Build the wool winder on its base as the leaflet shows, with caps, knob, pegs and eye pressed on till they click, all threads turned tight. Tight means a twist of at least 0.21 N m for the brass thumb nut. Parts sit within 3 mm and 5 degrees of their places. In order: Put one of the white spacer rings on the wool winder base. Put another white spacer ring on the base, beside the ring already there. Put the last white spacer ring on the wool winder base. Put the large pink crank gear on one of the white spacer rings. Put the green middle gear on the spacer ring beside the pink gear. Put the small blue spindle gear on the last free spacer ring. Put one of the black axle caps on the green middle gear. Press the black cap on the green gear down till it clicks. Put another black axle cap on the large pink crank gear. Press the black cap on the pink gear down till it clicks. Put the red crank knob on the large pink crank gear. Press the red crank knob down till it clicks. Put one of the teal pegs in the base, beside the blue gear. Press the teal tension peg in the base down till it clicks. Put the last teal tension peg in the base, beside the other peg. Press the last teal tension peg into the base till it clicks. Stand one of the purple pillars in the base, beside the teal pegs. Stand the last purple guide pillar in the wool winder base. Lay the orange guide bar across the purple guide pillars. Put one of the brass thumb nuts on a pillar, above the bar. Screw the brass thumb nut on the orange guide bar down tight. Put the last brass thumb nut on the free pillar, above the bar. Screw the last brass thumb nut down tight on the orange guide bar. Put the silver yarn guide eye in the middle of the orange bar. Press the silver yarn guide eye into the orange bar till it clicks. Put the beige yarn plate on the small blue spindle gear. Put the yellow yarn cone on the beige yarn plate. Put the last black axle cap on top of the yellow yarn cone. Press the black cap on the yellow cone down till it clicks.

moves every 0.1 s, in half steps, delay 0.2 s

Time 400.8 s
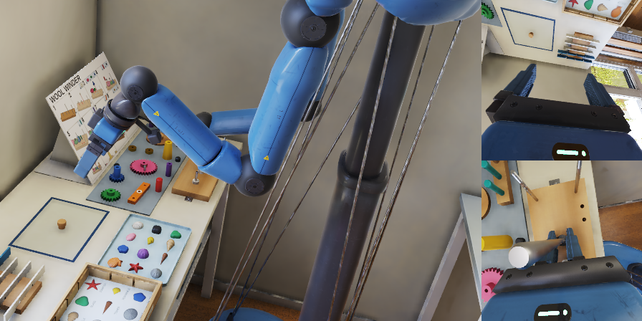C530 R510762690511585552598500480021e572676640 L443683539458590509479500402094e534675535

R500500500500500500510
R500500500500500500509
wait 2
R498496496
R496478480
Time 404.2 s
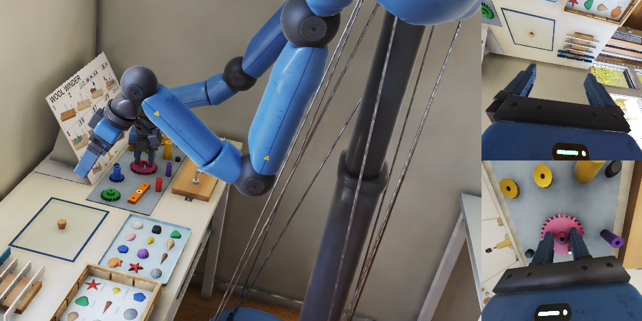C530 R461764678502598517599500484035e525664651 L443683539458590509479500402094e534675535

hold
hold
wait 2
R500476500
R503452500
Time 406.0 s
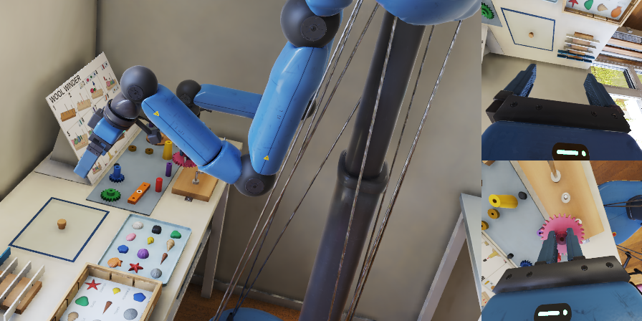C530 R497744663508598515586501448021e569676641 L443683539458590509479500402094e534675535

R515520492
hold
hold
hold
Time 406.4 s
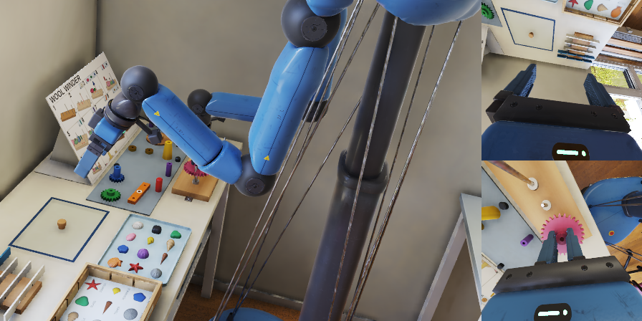C530 R505748660509599514583500444021e577676640 L443683539458590509479500402094e534675535

hold
hold
R500504500500502500500
R500510500
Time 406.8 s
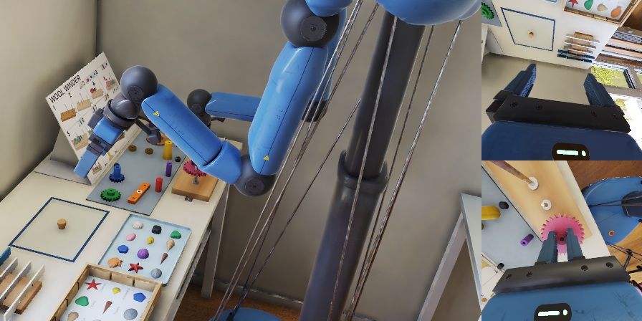C530 R505748660510599514583500444021e577676640 L443683539458590509479500402094e534675535

R500512500
R501512501
R501514501
R500518500
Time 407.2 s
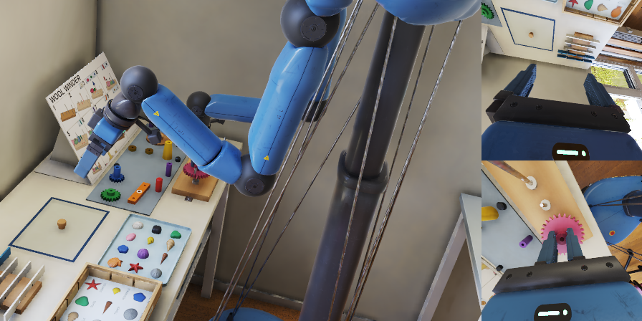C530 R505750660510599514582500443021e576676640 L443683539458590509479500402094e534675535

R500524500
R500530500
R500526500
R500518500
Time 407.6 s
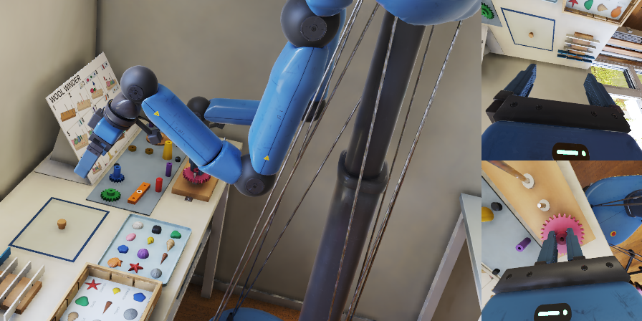C530 R505755660510599514582500443021e575676640 L443683539458590509479500402094e534675535

hold
hold
hold
R500500500500500500510
R500500500500500500509
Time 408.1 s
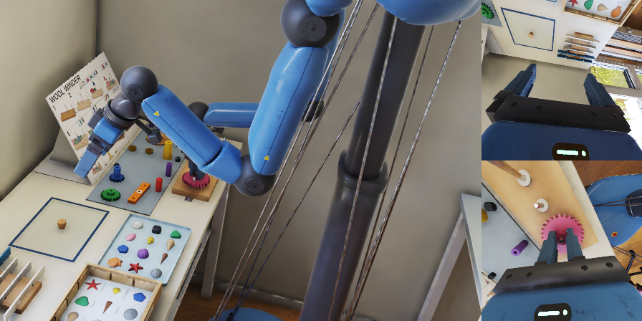C530 R505758660510599514582500443021e574676640 L443683539458590509479500402094e534675535

hold
hold
hold
hold
R497486497
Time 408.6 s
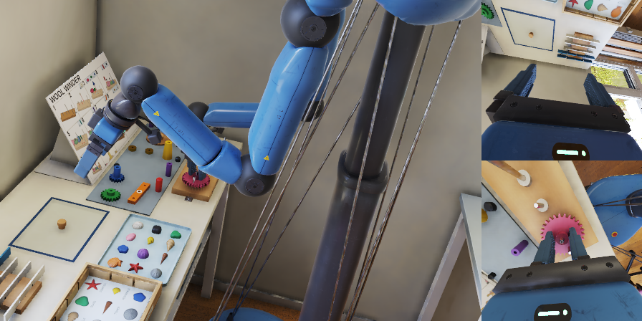C530 R505759660510599514582500443030e574676640 L443683539458590509479500402094e534675535

R491460495
R471444487499498501500
R442444474497496503500
R424448465496492502503
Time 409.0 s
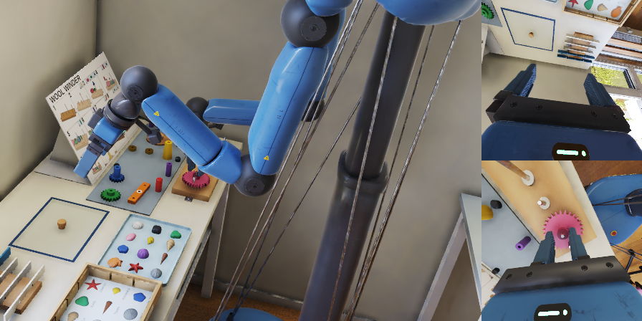C530 R503753659510599514583500443030e574676640 L443683539458590509479500402094e534675535

R415454462494490503500
R412460459493490505504
R412462459492490503500
R412464459492490503500
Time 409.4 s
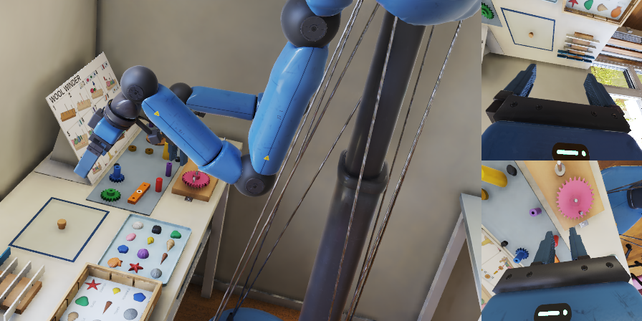C530 R486742651506599511586501449031e564676641 L443683539458590509479500402094e534675535

R411466458492490506500
R411468458493490505500
R411470458492490503500
R408476458492490503500
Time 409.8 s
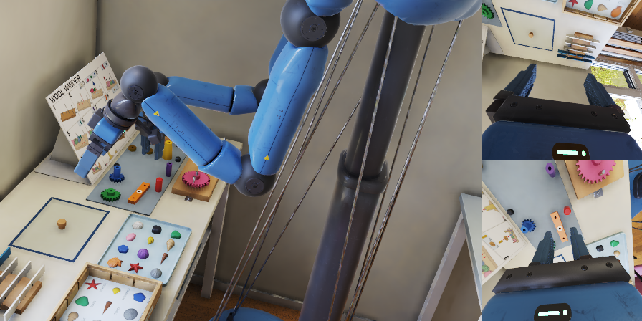C530 R466734642502600506590500455034e547673641 L443683539458590509479500402094e534675535

R408482458494492503500
R426496465497494503500
R452518478497496503500
R477524490
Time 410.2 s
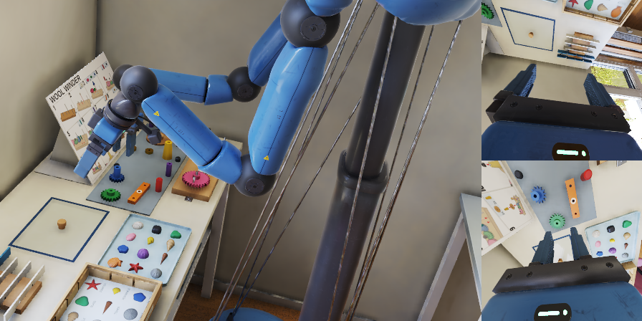C530 R446730633501600501592500462034e528666638 L443683539458590509479500402094e534675535

R494512497
hold
hold
hold
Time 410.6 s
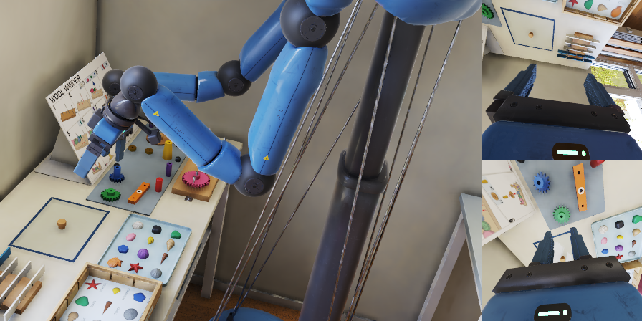C530 R442734631500600500593500463034e521662637 L443683539458590509479500402094e534675535

R500504500 L500504500
R500514500e500514500 L500514500e500514500
R500528500e500532500 L500528500e497532500
R500542500e500542500 L500542500e500542500
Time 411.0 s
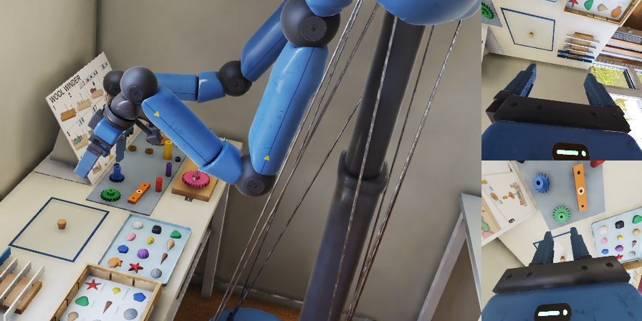C530 R442734631500600500593500463034e521662637 L443684539458590509479500402094e534675535

R500550500e497540500 L500550500e506542500
R500548500e497538500 L500550500e506542500
R500540500e500540500 L500542500e503540500
R500536500e500540500 L501536499e499540499
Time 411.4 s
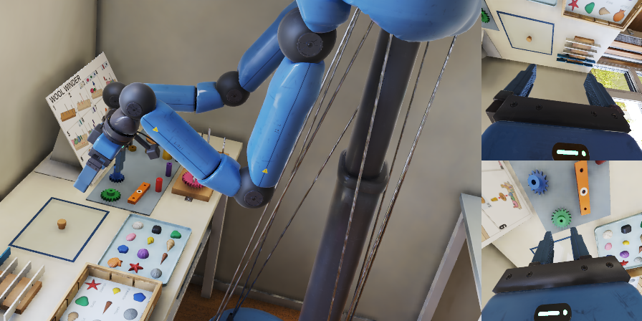C530 R442744631500600500593500463034e521670637 L443694539458591509479500402094e534683535

R500538500e500540500 L503536500e500540500
R500540500e500540500 L501538501e500540500
R500538500e500540500 L500538500e497540500
R500538500e500542500 L500538500e497540500
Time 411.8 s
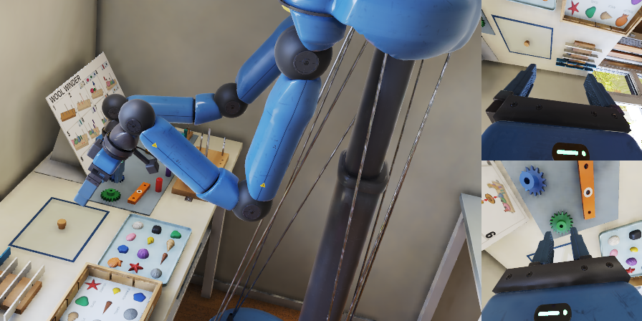C530 R442753631500600500593500463034e521679637 L443703539458590509479500402094e535692535

R500532500e503542500 L500530500e493540499
R500518500e503532500 L500516500e492528500
hold
hold
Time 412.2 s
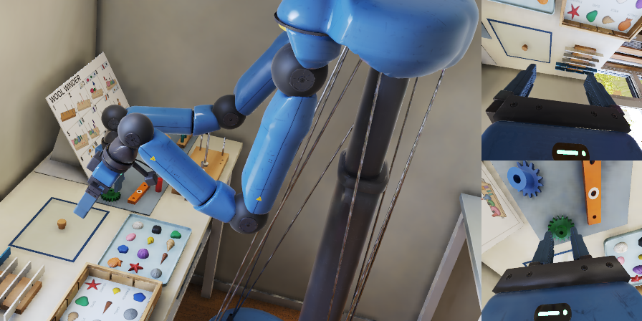C530 R442761631500600500593500463034e521688637 L443710539458590509479500402094e534701535

R503500500
hold
hold
R500512500
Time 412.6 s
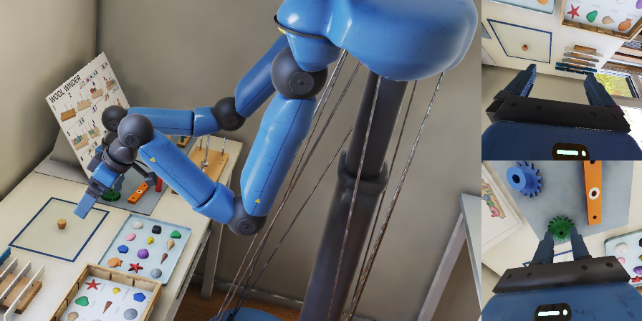C530 R442761631500600500593501463034e521690637 L443710539458590509479500402094e534702535

R499522501
R499520501
R500514500
R500508500
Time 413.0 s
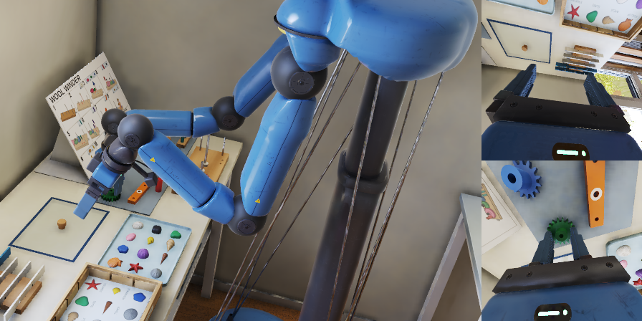C530 R442764631500600500593500463034e520689637 L443710539458590509479500402094e534702535

hold
hold
R503500500500500500466
hold
R500500500
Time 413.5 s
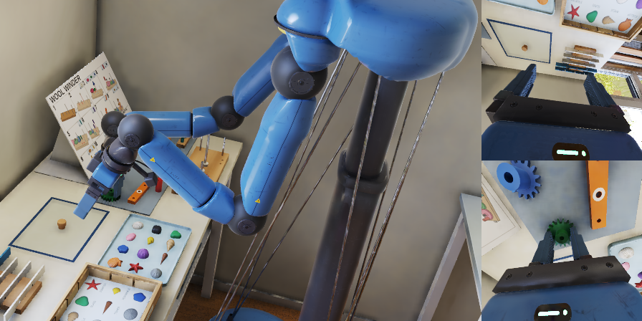C530 R442765631500600500593500463034e520689637 L443710539458590509479500402094e534702535

hold
hold
hold
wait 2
R509476505
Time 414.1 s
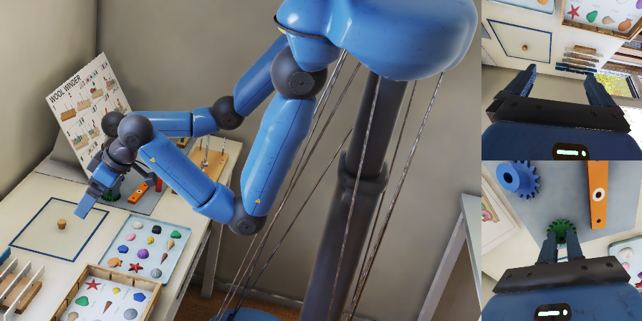C530 R442765631500600500593500463021e520689637 L443710539458590509479500402094e534702535

R520454513
R542452528
R564458543500502500500
R577466552
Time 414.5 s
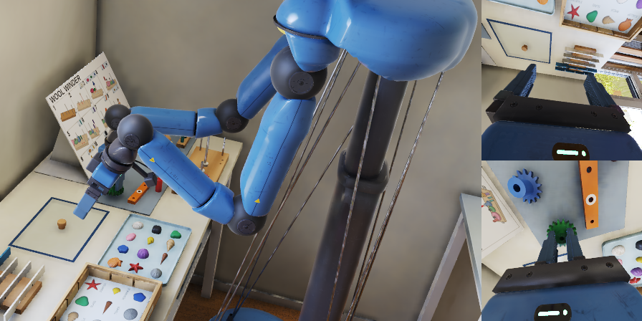C530 R445759633499600500593501463021e523691638 L443710539458591509479500402094e534702535

R581472554500502497500
R581478554500502497500
R578480554
R580480555501502499500
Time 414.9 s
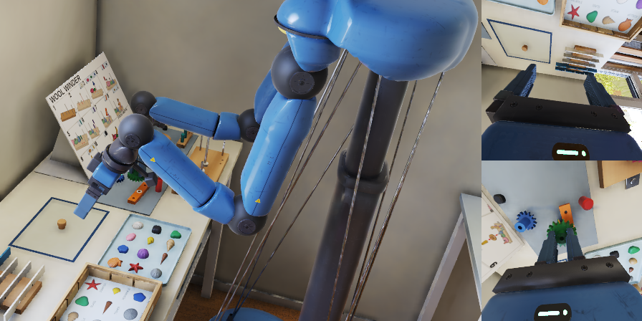C530 R461752644499600500592501461021e539698641 L443710539458590509479500402094e534702535

R580482555
R580484555500502500500
R583486555500504500500
R581488554
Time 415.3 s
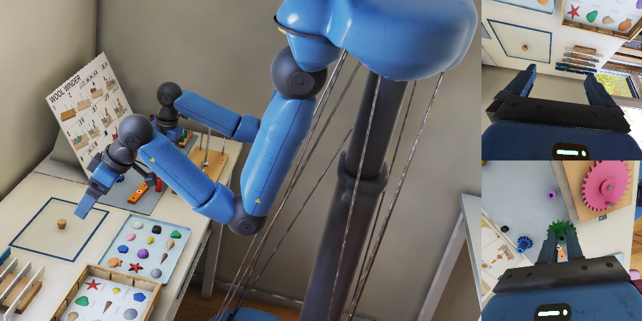C530 R479747656500600500592500460021e555702643 L443710539458590509479500402094e534702535

R580490555501502499500
R580496555
R577502552
R558516540
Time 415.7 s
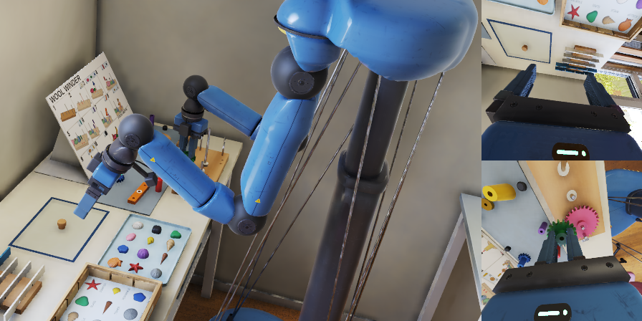C530 R499745669499600500591501458021e571703640 L443710539458590509479500402094e534702535

R536526526501502499500
R517520513
R504508504
hold
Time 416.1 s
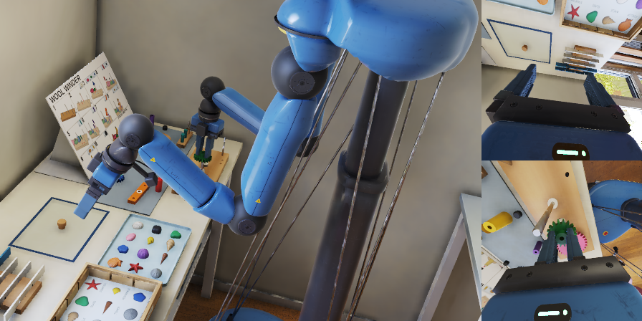C530 R508749675500600500591500457021e576703637 L443710539458590509479500402094e534702535

hold
hold
hold
R500504500500498500500
R500510500500496500500
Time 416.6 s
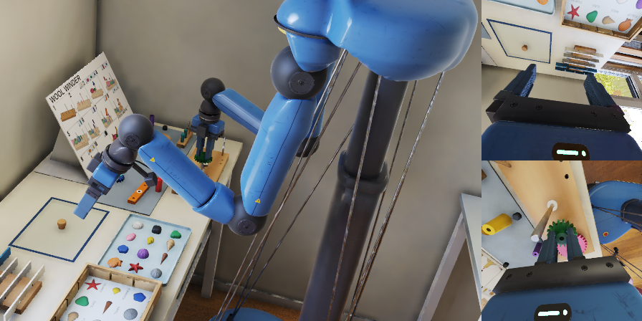C530 R508749676500600500590500457021e576703636 L443710539458590509479500402094e534702535

R500512500
R500512500
R500514500
R500518500
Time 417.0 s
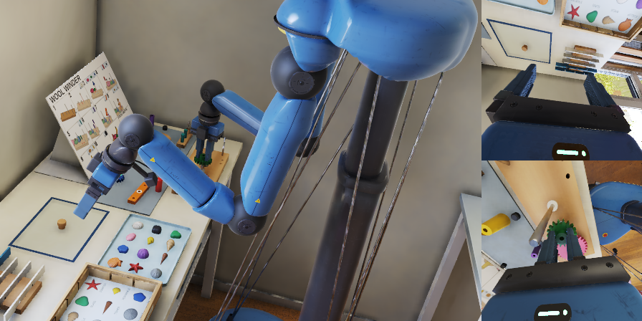C530 R508751676500600500591500459021e576703636 L443710539458590509479500402094e534702535

R500526500
R500530500
R500526500
R501518499
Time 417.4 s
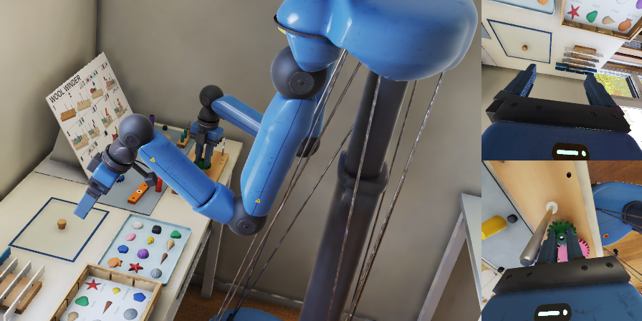C530 R507757676500600500591500459021e577703636 L443710539458590509479500402094e534702535

hold
R500502500
hold
hold
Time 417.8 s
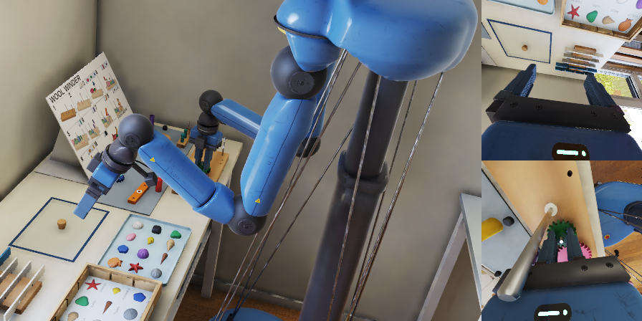C530 R507759676500600500591500459021e577703636 L443710539458590509479500402094e534702535

R500500500500500500510
R500500500500500500509
hold
hold
R500494500
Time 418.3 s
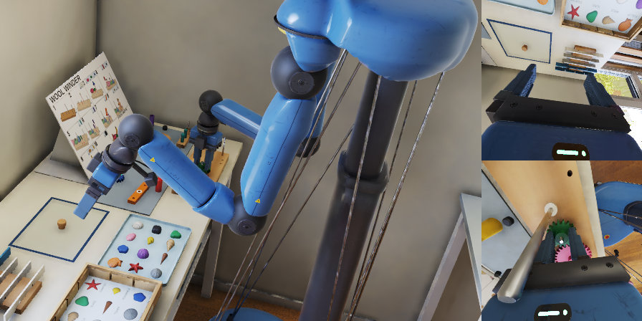C530 R507759676500600500591500459031e577703636 L443710539458590509479500402094e534702535

R500472500
R496448499501496499500
R470438491507488498500
R443440482513478495500
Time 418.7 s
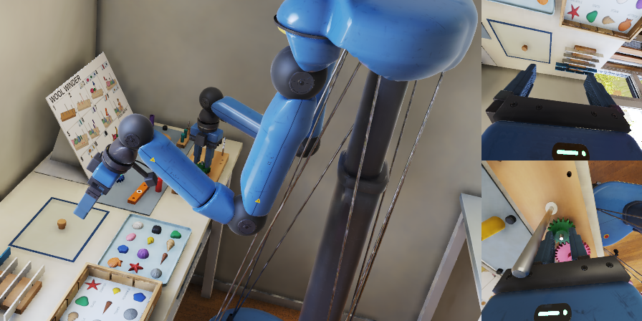C530 R507755676500600500591500459030e577703636 L443710539458590509479500402094e534702535

R421460476517470494500
R407480474521464495503
R401494474525458496500
R399498474527454498500
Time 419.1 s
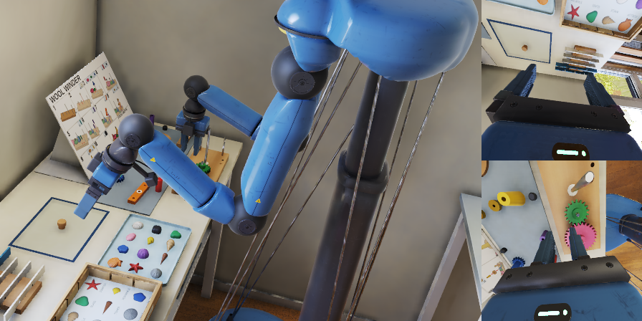C530 R494745672502599512597500477030e569703641 L443710539458590509479500402094e534702535

R400504473528454499500
R400508473530454503500
R397510473527454506500
R396514471523458508500
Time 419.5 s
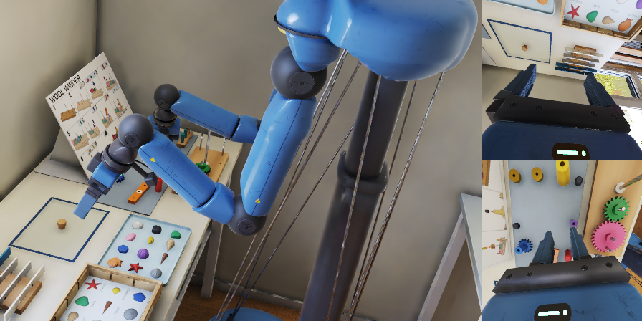C530 R471745666497594533599499511033e554702642 L443710539458590509479500402094e534702535

R398520471520464508500
R406526472516468509500
R433532481510480507500
R463534490504490504500
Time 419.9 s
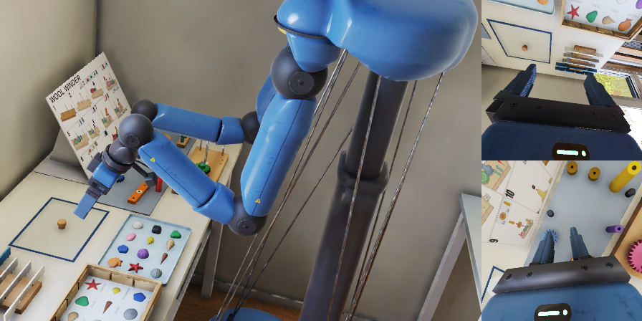C530 R449749659481587545592499540033e541699639 L443710539458590509479500402094e534702535

R487524496502496504500
R497508500500498503500
hold
hold
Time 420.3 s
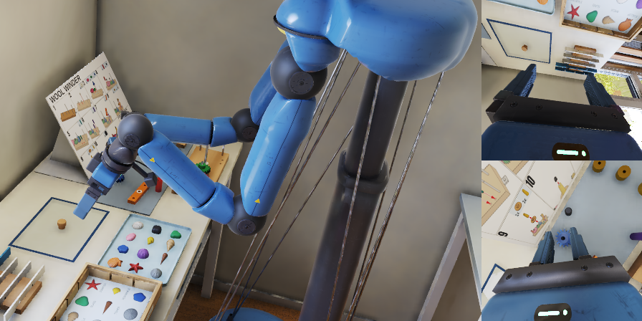C530 R441754657475585547588500547033e535697637 L443710539458590509479500402094e534702535

R501514501
R501528501
R500528500
R500520500
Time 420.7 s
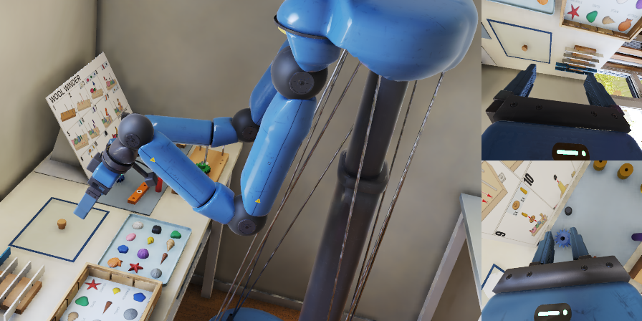C530 R441757657475585547588500547033e535697638 L443710539458590509479500402094e534702535

R501512499
hold
hold
R500498500500500500467
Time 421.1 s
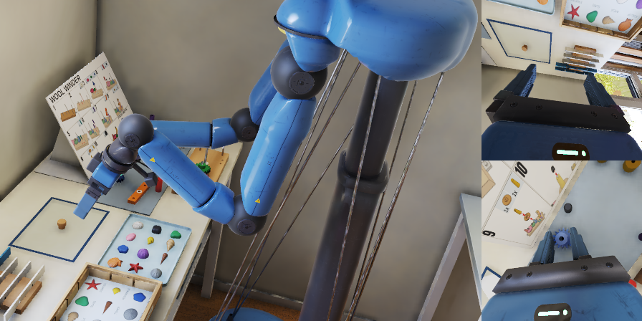C530 R441761657475585547588500547033e535697637 L443710539458590509479500402094e534702535

hold
hold
hold
hold
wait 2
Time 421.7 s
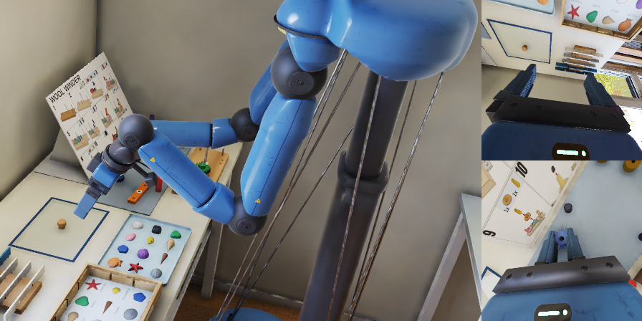C530 R441760657475585547588500547021e535697637 L443710539458590509479500402094e534702535

hold
R507474504
R519448509
R542438520500502500500
R565436530
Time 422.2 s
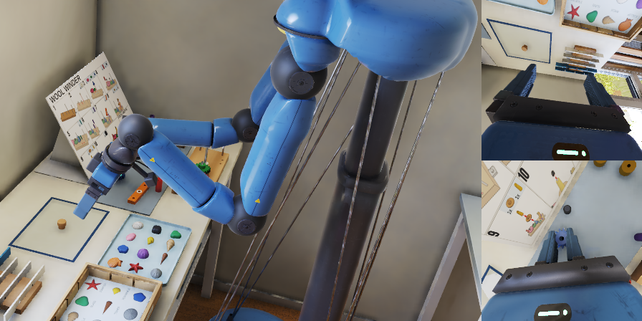C530 R442756658475585547588500547021e536697638 L443710539458591509479500402094e534702535

R576440535
R578444537501502499500
R579448538501504499500
R579450538
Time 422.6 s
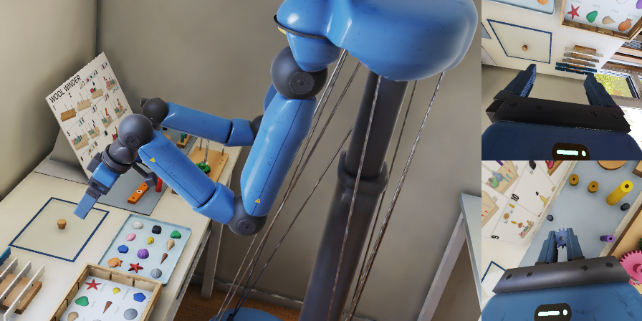C530 R456743664475585547588501547021e549701640 L443710539458590509479500402094e534702535

R581450539
R581452539501504499500
R582454538
R584454539
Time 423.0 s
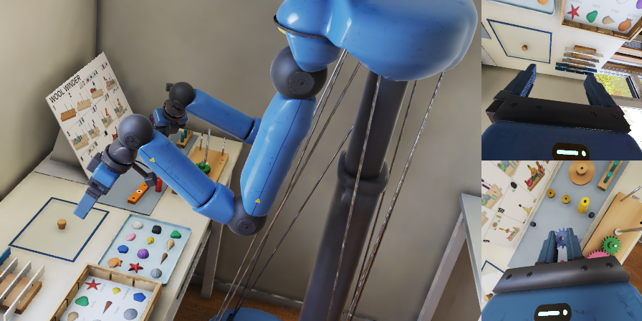C530 R474732672476585547589500545021e563703641 L443710539458590509479500402094e534702535

R584456539500502500500
R584458539
R585462541501504499500
R584470539
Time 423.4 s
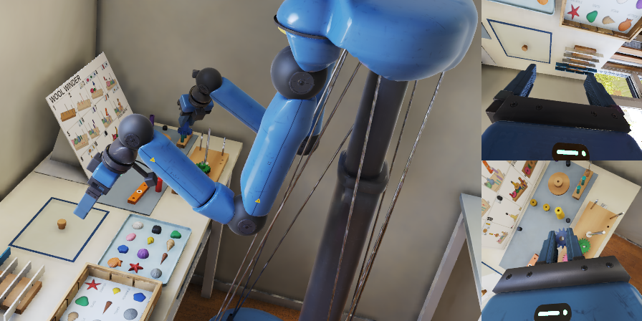C530 R492722681476585547590501544021e577703640 L443710539458590509479500402094e534702535

R565492530
R543510521 L500500500
R520512511
R506504503
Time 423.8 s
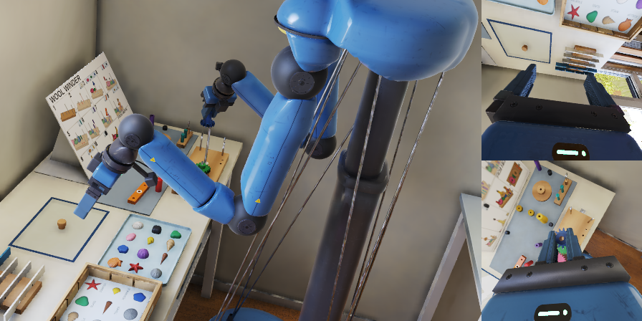C530 R508718688478585548590500543021e588701634 L443710539458590509479500402094e534702535

hold
hold
R500506500
R500512500500502500500
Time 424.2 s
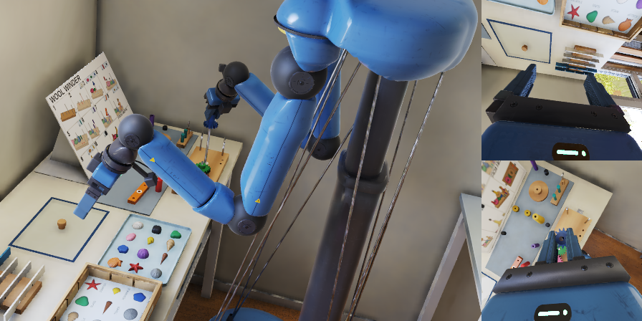C530 R509719689478585548590500543021e590700632 L443710539458590509479500402094e534702535

R500514500
R500516500
R500524500
R500534500
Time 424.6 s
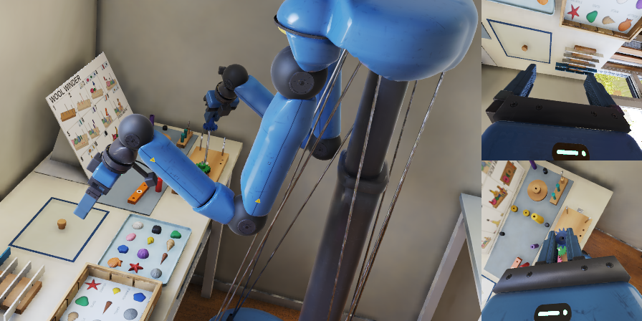C530 R509721689478585548591500542021e591700631 L443710539458590509479500402094e534702535

R500546500
R500554500
R500558500
R501558499
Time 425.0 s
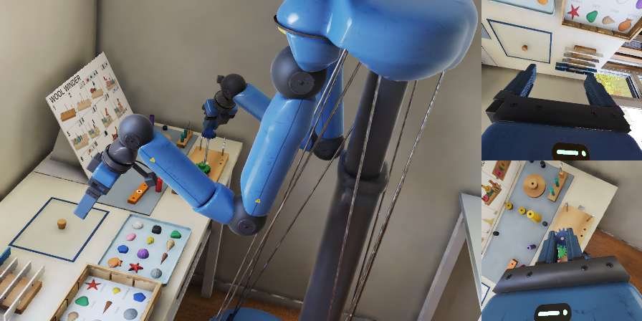C530 R509730689478585548591499542021e593699631 L443710539458590509479500402094e534702535

R501558499
R500556500
R500552500
R500544500
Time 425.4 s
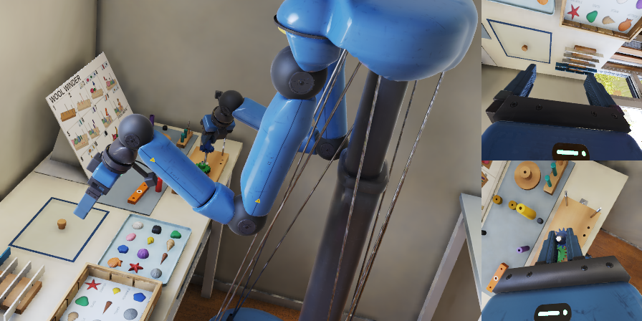C530 R509743689478585548591499542021e596698630 L443710539458590509479500402094e534702535

R500526500
hold
hold
hold
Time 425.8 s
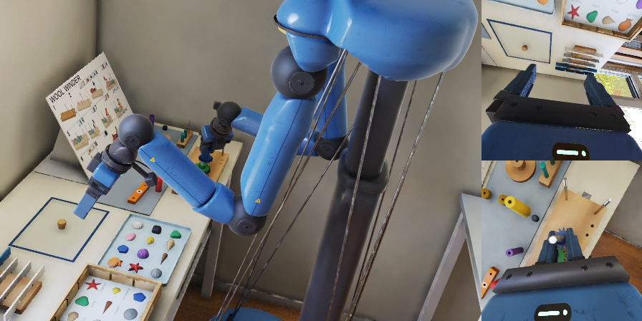C530 R509751689478585548591500542021e596698629 L443710539458590509479500402094e534702535

hold
R500508500500498500500
R500514500500494500500
R500514500
R500512500
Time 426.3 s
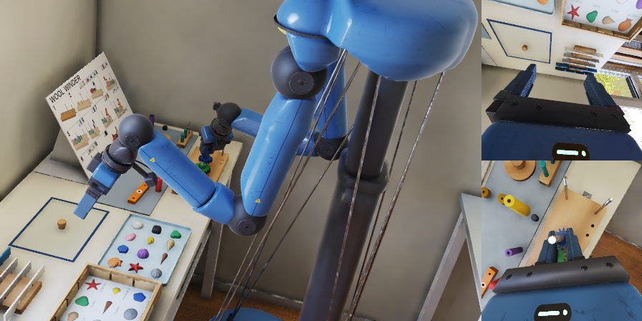C530 R509752689478585548590499543021e596698629 L443710539458590509479500402094e534702535

R500508500
hold
hold
R500500500499500501510
